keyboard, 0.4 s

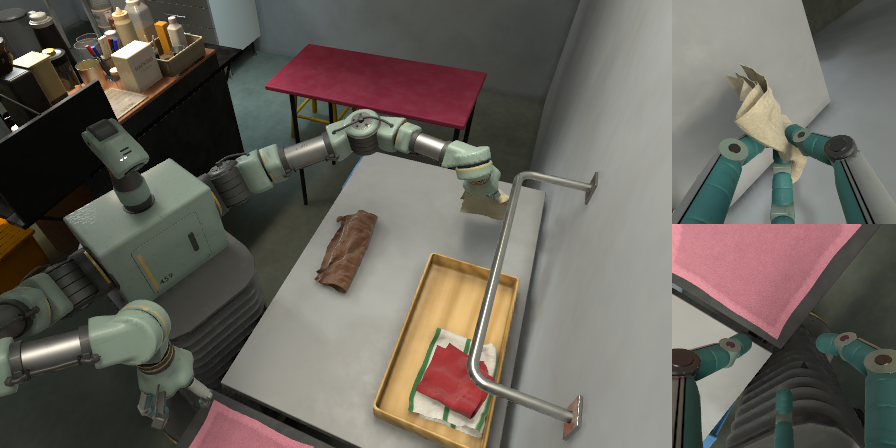R -323 810 326, 0 100 0, -95 0 32, 69, tips 0 -43 146, 37 21 146, -37 21 147. L 379 831 884, 40 80 45, 25 -57 78, 0, tips 0 10 148, 5 -5 148, -6 -5 148. Base. Camera 1769, -3 73 68, 100 4 0

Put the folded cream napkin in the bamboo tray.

L> z9 B 1 0 -5.2
